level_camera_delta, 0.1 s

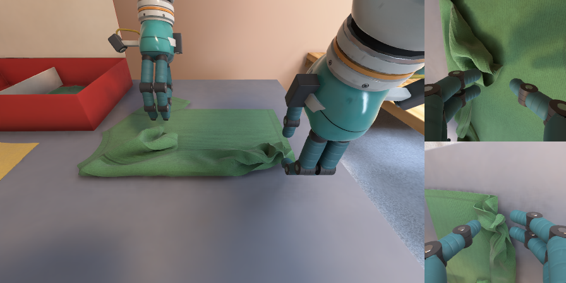R 122 178 218, 0 91 42, 0 42 -91, 35, tips 0 -27 146, 12 26 147, -12 26 147. L -97 176 326, 0 93 -37, 0 37 93, 35, tips 0 27 146, 12 -26 147, -12 -26 146. Base. Head 0 38. Camera 1035, 0 62 79, 100 0 0

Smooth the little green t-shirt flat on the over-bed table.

R499507503501500500500t500500500i500500501m500500501 L498509496500500500501t500500500i500500501m500500501 B500500500 E499500
